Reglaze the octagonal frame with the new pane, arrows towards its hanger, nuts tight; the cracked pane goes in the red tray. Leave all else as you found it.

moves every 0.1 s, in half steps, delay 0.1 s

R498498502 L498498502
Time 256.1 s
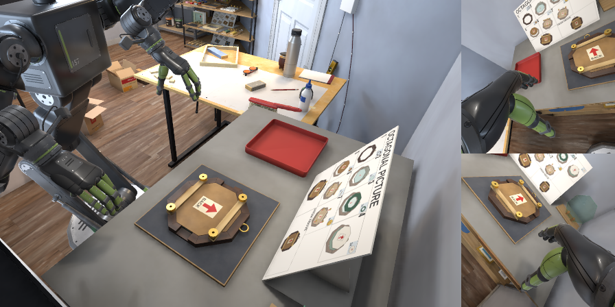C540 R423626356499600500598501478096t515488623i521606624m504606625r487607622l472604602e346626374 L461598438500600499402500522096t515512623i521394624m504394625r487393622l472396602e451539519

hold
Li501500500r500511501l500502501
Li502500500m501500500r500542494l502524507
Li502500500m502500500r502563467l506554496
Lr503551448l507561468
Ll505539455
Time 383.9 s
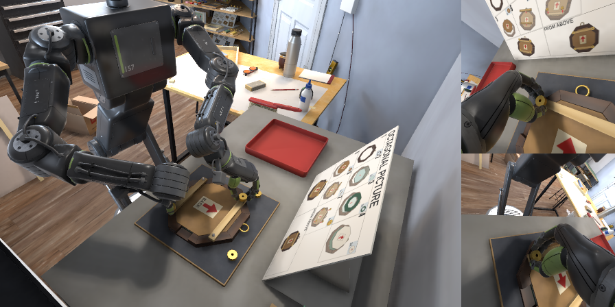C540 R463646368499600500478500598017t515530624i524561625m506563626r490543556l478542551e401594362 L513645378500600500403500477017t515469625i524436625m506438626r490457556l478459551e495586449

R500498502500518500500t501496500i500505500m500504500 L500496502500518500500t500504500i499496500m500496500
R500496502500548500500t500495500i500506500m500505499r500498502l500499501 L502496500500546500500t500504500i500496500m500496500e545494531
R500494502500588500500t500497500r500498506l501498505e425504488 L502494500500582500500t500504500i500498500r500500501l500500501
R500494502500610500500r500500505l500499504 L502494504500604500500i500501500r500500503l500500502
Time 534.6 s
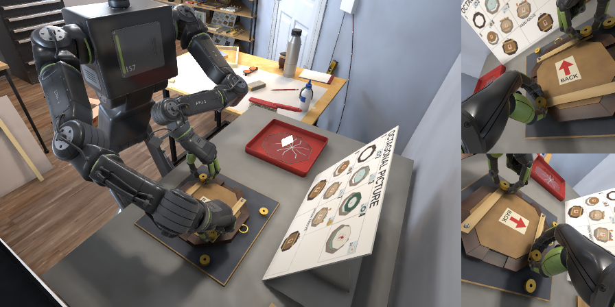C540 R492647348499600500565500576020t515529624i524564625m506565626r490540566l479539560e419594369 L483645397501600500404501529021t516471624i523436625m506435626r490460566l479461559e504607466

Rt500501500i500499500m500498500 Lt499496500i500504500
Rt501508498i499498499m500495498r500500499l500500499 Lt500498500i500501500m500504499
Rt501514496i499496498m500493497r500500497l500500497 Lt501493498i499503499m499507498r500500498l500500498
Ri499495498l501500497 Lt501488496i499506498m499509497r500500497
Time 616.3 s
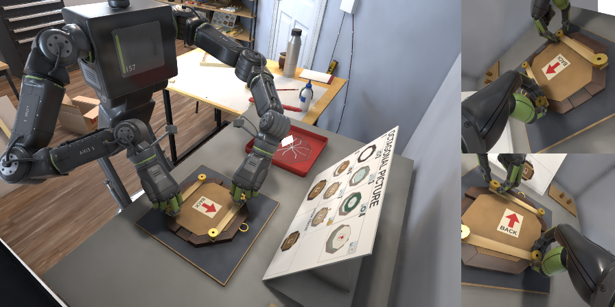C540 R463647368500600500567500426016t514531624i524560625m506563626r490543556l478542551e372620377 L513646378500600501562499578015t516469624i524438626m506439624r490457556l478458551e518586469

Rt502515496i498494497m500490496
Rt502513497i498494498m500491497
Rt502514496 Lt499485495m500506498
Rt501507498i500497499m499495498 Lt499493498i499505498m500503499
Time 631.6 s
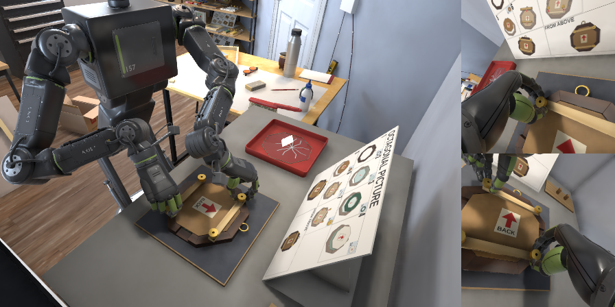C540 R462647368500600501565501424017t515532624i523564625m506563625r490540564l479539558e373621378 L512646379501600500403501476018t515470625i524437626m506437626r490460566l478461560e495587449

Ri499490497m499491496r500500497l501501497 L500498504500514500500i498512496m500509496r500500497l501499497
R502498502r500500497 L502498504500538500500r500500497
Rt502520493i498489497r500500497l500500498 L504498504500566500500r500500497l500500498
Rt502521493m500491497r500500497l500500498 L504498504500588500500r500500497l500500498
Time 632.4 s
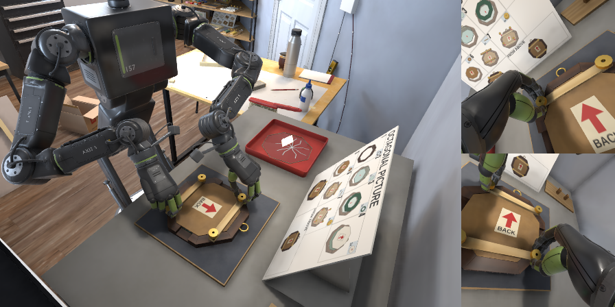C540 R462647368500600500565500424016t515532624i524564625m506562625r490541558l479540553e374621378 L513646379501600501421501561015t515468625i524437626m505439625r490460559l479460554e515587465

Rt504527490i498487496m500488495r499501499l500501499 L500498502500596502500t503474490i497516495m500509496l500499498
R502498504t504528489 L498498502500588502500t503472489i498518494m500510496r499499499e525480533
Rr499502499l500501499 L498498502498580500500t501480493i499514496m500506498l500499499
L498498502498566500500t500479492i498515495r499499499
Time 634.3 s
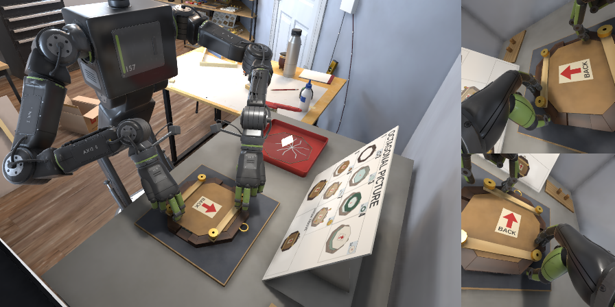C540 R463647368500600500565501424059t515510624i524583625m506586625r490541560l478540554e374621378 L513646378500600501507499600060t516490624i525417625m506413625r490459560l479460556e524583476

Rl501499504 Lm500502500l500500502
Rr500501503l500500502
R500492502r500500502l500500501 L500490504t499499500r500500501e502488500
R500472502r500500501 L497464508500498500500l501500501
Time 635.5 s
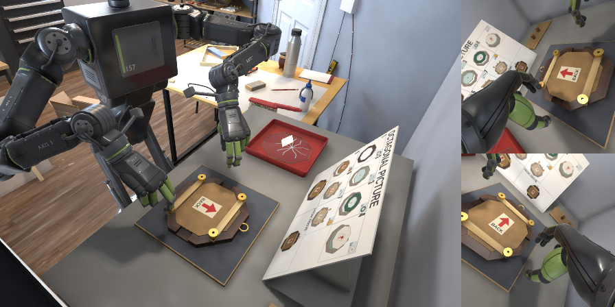C540 R457626356499600500593501464060t515509625i524584625m506585625r490540566l478539559e364605368 L501625402501600499463501593060t515491624i524416625m506416625r490460566l479461560e532571491

R488478477500468498500 L477480550502474500500
R493484489 L487488527502486500500
L495496512
R500498502500500500500
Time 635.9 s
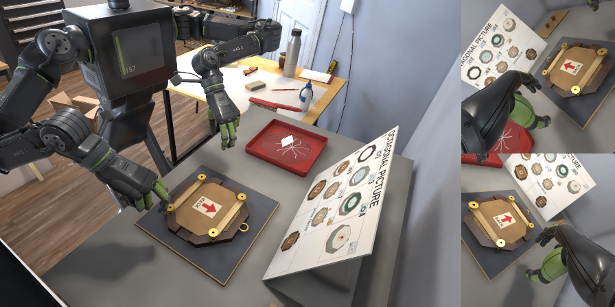C540 R454622349500600500599500487060t515509625i524584625m506585625r490540566l478539559e363601366 L495620412501600499445501584060t515491624i524416625m506416625r490460566l479461560e533568492

hold
R500498504
hold
hold
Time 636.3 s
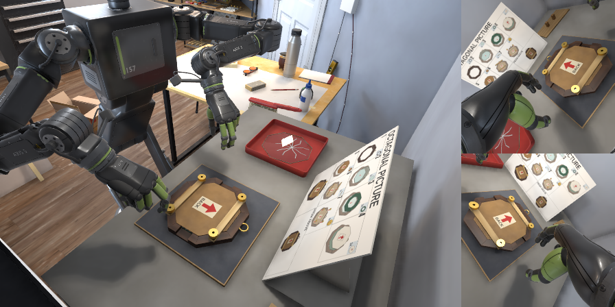C540 R454622349500600500599500487060t515509625i524584625m506585625r490540566l478539559e363601366 L495620412501600500445501584060t515491624i524416625m506416625r490460566l479461560e533568491

R500498504
hold
R500498504
hold
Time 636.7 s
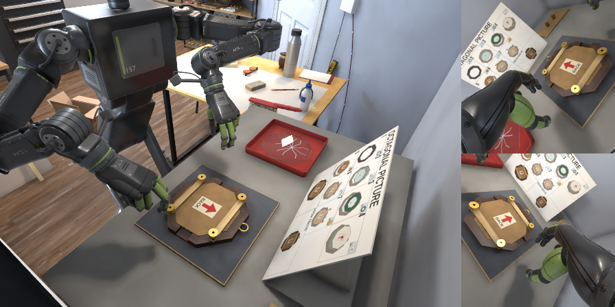C540 R454622349500600500599500487060t515509625i524584625m506585625r490540566l478539559e363601366 L495620412501600500445501584060t515491624i524416625m506416625r490460566l479461560e533568491

hold
hold
hold
hold
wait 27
done
